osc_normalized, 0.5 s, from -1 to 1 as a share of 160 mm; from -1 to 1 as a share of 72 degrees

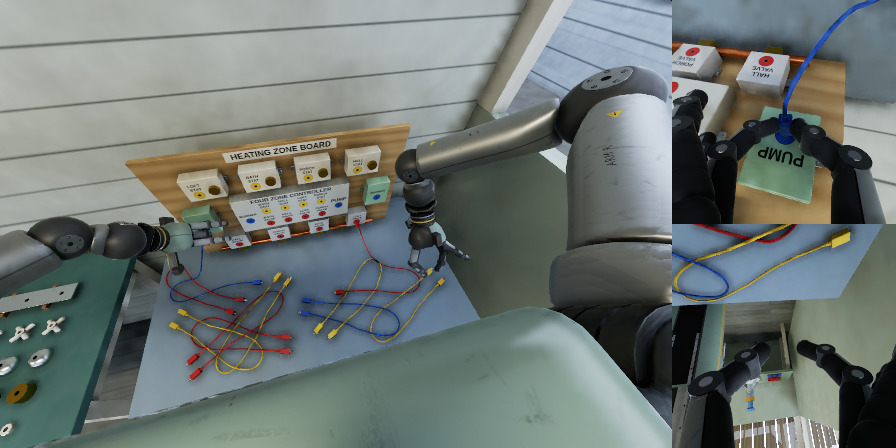R 330 -346 187, -57 -14 -81, 12 -99 8, 25, tips 0 -22 145, 23 102 129, 0 20 146, -23 100 131. L 593 289 201, 53 -23 -81, 12 97 -19, 6, tips 0 14 143, 23 -78 145, 0 -10 145, -23 -78 145. Base. Camera 127 -18 774, 58 -15 -80, -24 -97 0

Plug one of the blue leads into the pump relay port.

[-0.002, 0.000, 0.001, 0.000, 0.000, 0.000, 0.60, 0.000, 0.000, 0.000, 0.000, 0.000, 0.000, 0.000, 0.000, 0.000, 0.000, 0.000, 0.000, 0.082, -0.005, -0.004, 0.000, 0.000, 0.000, 1.00, 0.000, 0.000, 0.000, 0.000, 0.000, 0.000, 0.000, 0.000, 0.000, 0.000, 0.000, 0.000, 0.000, 0.000, 0.000]
